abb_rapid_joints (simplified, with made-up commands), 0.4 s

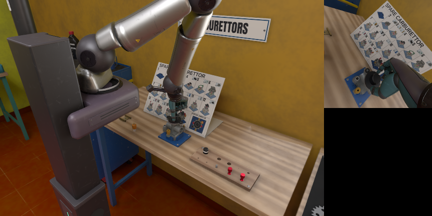R joints 59 62 31 130 -21 -22 -54, 389 -54 126, 1 -1 -100, 89 45 0, 27, tips 15 17 124, 15 76 126, 6 44 74, -10 40 65, -21 39 59. Torso joints 913. Base. Camera -316 -592 657, 66 58 -48, 65 -76 -2
MoveAbsJ [59.5,62.5,31.5,129.8,-20.6,-22.0,-53.7], v10, fine, tool0;
g_MoveTo 27.3;
Set_thumb [15.3,17.4,124.3];
Set_index [15.3,75.8,125.8];
Set_middle [6.2,43.6,73.7];
Set_ring [-9.6,39.9,65.3];
Set_little [-21.4,39.0,59.1];
Set_torso [913.3];
Set_base [0.0,0.0,0.0];

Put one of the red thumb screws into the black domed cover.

MoveAbsJ [67.2,54.0,37.6,132.9,-21.9,-14.9,-50.3], v150, fine, tool0;
g_MoveTo 17.0;
Set_thumb [15.3,23.9,124.4];
Set_index [15.3,68.7,125.9];
Set_middle [6.2,44.4,73.1];
Set_ring [-9.6,40.5,65.7];
Set_little [-21.4,39.1,58.9];
